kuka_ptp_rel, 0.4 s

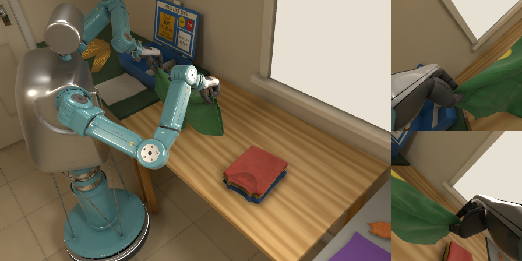R joints 68 46 -30 110 59 -87 20, 574 -244 273, 14 5 -99, 92 35 15, 0, tips 16 38 124, 17 57 125, 7 45 63. L joints 131 22 -102 129 74 -99 123, 448 89 274, 15 5 -99, -93 -33 -15, 0, tips 16 -39 123, 17 -56 124, 7 -45 63. Torso joints 240. Base. Camera 196 -1210 989, 23 73 -64, 93 -35 -7

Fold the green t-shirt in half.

R: PTP_REL {A1 6.25, A2 -1.97, A3 0.25, A4 -3.30, A5 1.43, A6 -3.44, A7 -0.76}
L: PTP_REL {A1 3.23, A2 1.02, A3 3.55, A4 -3.64, A5 3.23, A6 -1.19, A7 -6.16}
